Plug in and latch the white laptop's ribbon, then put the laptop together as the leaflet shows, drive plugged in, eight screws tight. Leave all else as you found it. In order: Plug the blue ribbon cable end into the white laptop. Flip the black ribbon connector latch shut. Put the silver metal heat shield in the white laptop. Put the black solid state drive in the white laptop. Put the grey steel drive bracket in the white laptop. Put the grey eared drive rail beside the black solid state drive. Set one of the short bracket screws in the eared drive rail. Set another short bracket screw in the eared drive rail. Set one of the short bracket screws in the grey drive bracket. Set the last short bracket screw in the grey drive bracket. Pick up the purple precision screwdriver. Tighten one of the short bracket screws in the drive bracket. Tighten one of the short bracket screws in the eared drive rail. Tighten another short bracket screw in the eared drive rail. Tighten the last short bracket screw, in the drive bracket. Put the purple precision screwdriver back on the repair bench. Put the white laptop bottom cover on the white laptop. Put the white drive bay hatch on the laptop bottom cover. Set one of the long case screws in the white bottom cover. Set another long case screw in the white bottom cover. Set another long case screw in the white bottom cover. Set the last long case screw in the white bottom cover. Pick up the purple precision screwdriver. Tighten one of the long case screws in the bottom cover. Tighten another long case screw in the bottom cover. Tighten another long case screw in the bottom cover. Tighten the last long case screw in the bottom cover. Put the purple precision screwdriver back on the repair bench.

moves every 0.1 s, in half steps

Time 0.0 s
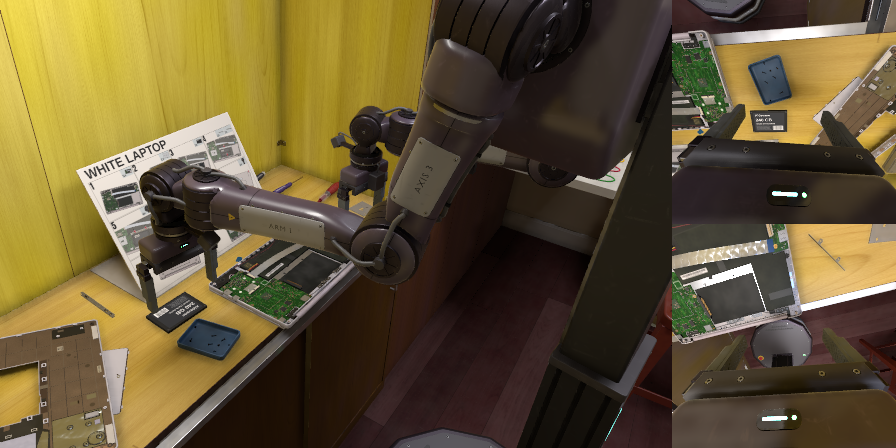C532 R524654501500600500567500574110e611599473 L442653428500600500433500426110e527597394

R502498500 L502498500
B502503503
B507512509
B515525518
B521536527
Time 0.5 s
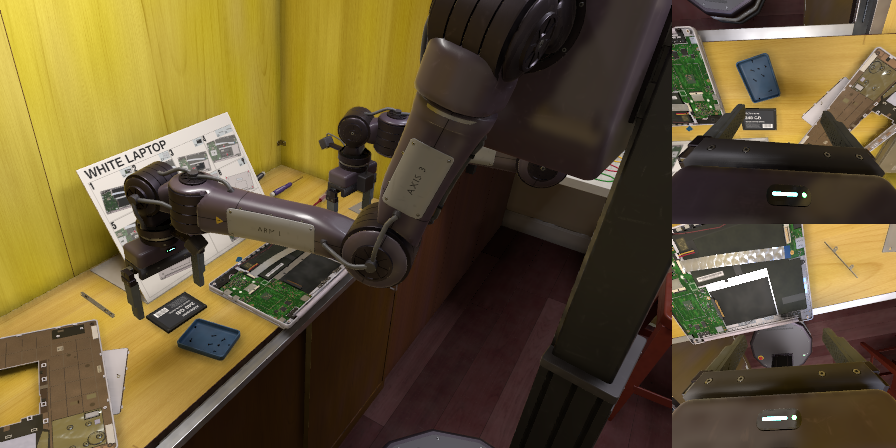C532 R514653496500600500565501576110e603599471 L435652421499600500436499424110e521597390

B526545534
B528550538
B529553540
B529551539
R510498500 L510494500 B527547536
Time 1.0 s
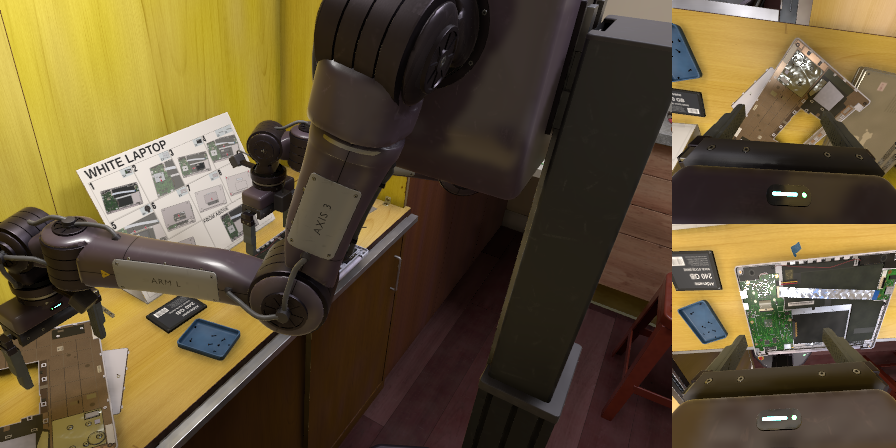C532 R472654471500600500553500585110e566599461 L405653385500600500447500415110e497597369

B522539530
B517530523
B510518514
hold
hold
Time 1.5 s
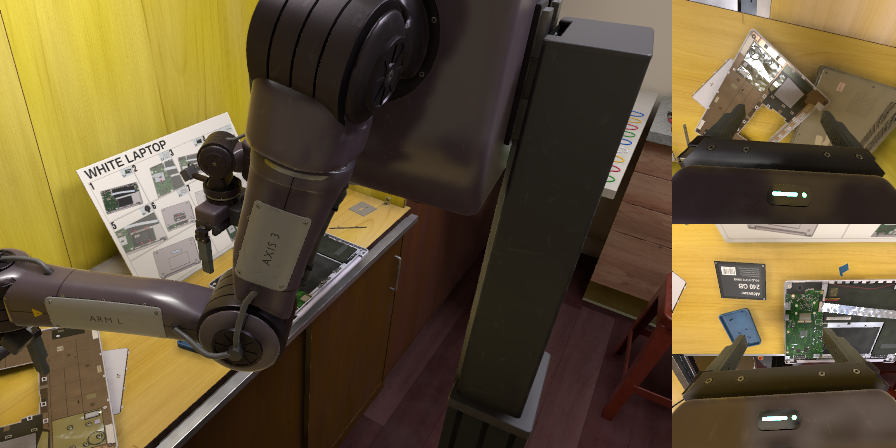C532 R457654460501600500547499588110e549599454 L395653370501600500453501412110e486597357

hold
hold
hold
hold
hold
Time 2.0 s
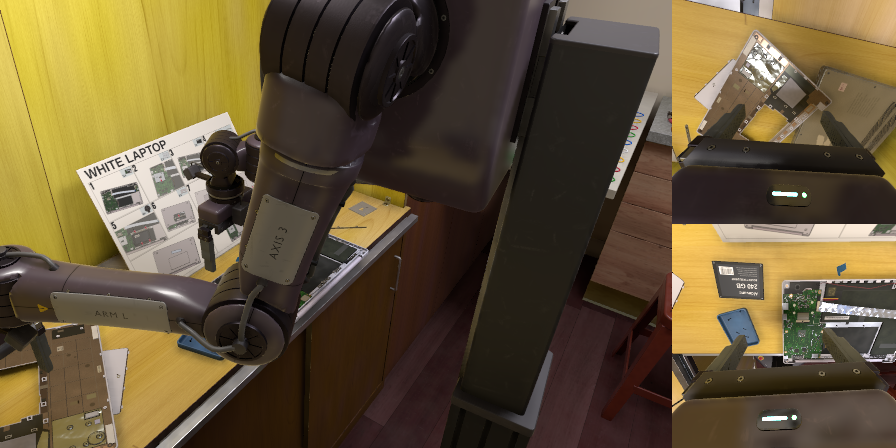C532 R457654460500600500548500588110e548599454 L395653370500600500453500412110e486597357

hold
hold
hold
R502500500 L502500500
R500510500e494510499 L500510500e494510501
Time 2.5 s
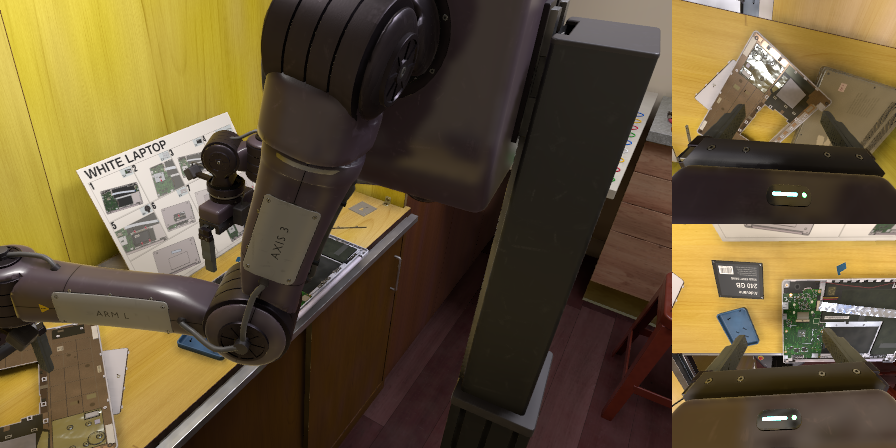C532 R458654460500600500547500588110e548599454 L396654370500600500453500412110e486597357

R500526500e496526501 L500524500e496526501
R502534500e496538501 L502534502e496536501
R504530501e496534501 L504530501e496534501
R502518502e496520501 L504516501e496520501
hold
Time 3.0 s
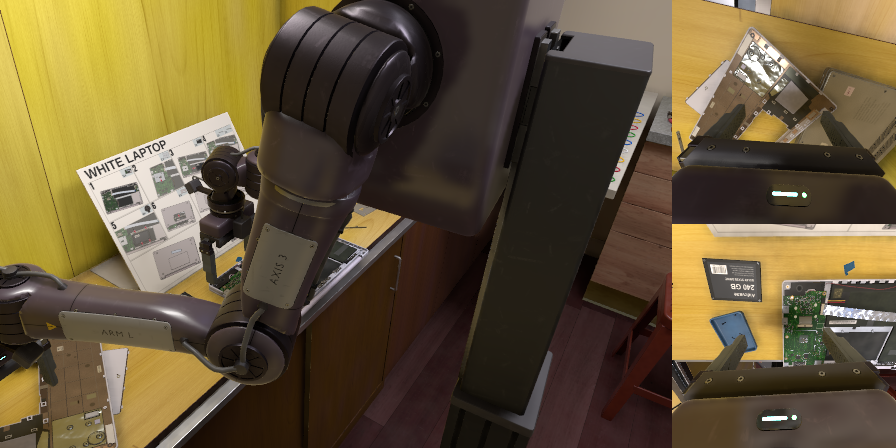C532 R458661460500600500547500588110e548607454 L396661370500600500453500412110e486605357

L502498500
R504498501
hold
R502500502500500500460
R508500510500502500460
R520502524500508500460
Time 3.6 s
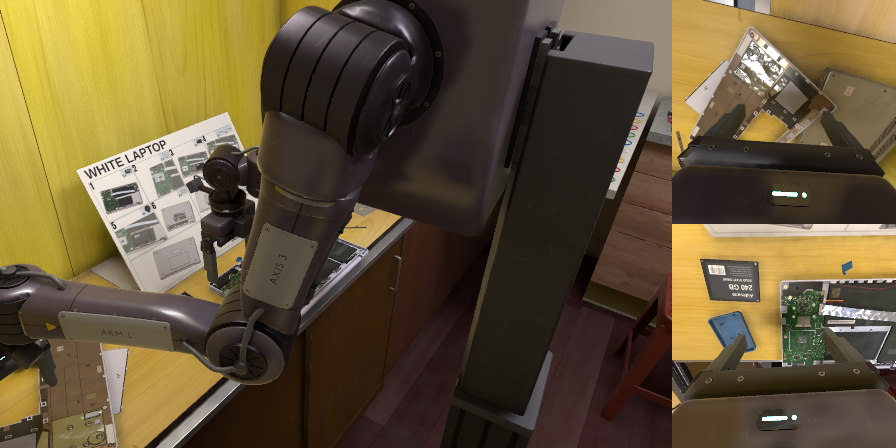C532 R459661462500600500549500587110e549607454 L396661370500600500453500412110e486605357

R534506546500522500500
R547508568500542500500
R558510582500562500460
R562512587500576500460
R562512589500588500460
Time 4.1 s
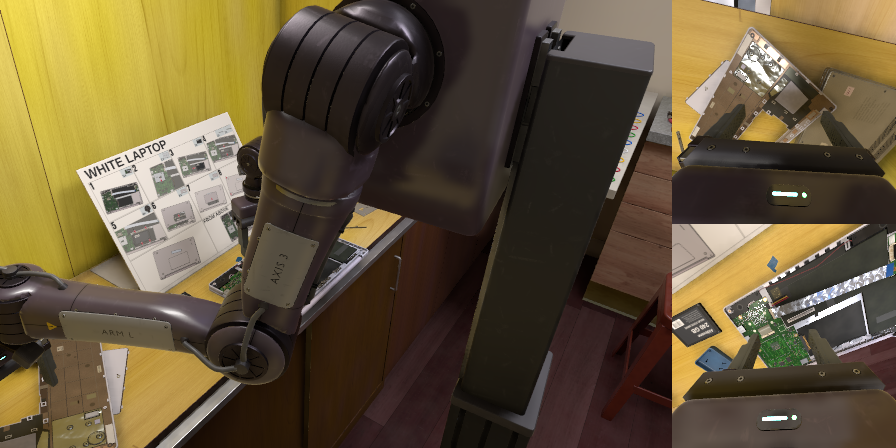C532 R473664482500600499587500550070e558607454 L396661370500600500453500412110e486605357

R562512589502594500460
R562512589502596500460
R562512591502596500467
R562512589500590500500
R562512587500582500500
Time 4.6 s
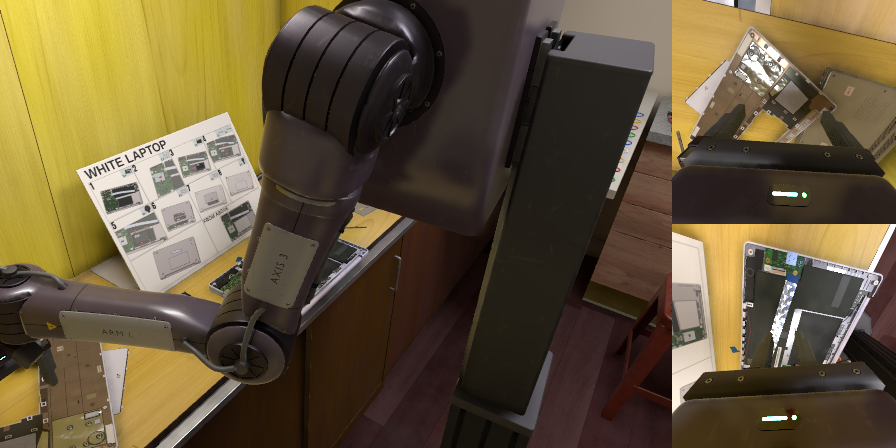C532 R488667504500600499596500472030e560607452 L396661370500600500453500412110e486605357

R553516577502566500500
R544522562502548500500
R529524541502530500500
R514524519502516500500
R505516505500506500500
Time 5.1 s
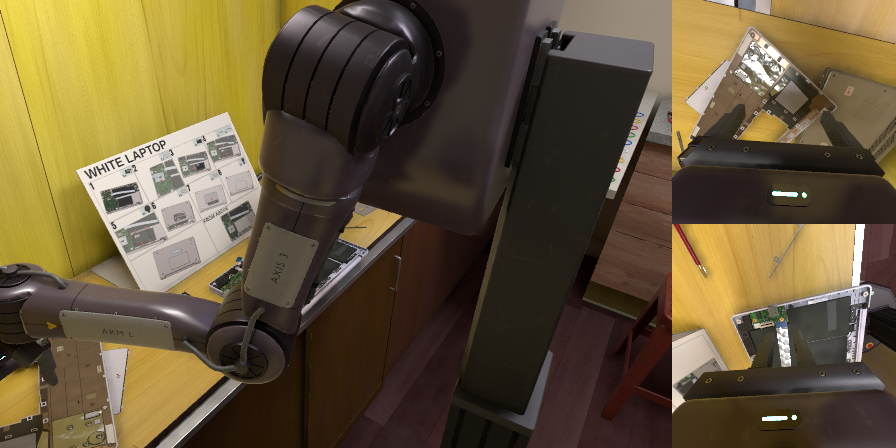C532 R498674518500600500576500435027e555607452 L396661370500600500453500412110e486605357

R502506500500502500500
hold
hold
R502500500
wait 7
R502498498
R503498497
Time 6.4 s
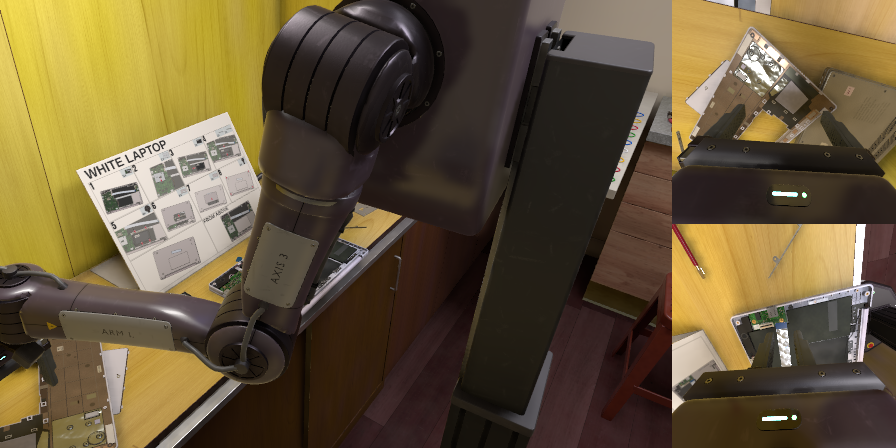C532 R497674518500600500576500435027e555607452 L396661370500600500453500412110e486605357

R504498499
hold
hold
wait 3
R498510498500498500500
R493522497500496500500
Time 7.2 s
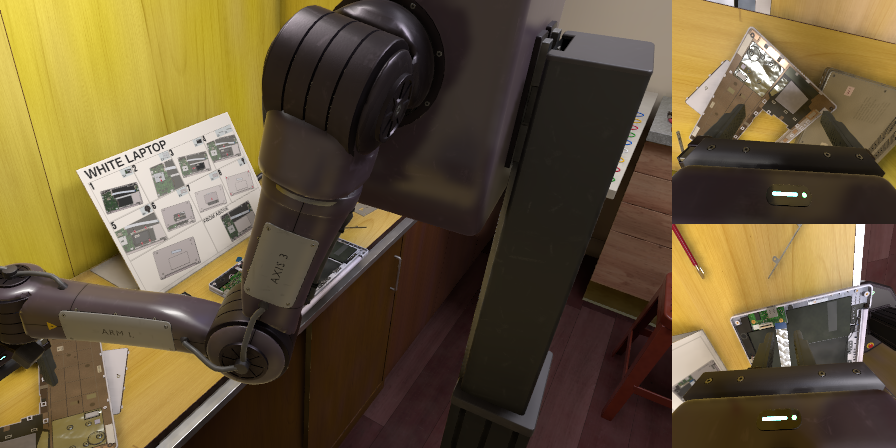C532 R498674518500600500576500435027e554607452 L396661370500600500453500412110e486605357

R493528495500496500500e490500500
R493528497
R500522498
R500514498
hold
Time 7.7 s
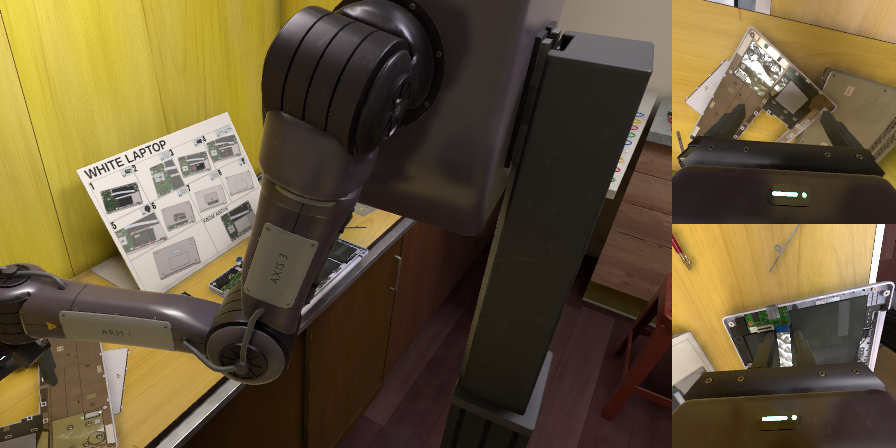C532 R496682518500600500577500436027e552607451 L396661370500600500453500412110e486605357

hold
R502500500500500500497
hold
hold
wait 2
R502500500500500500497
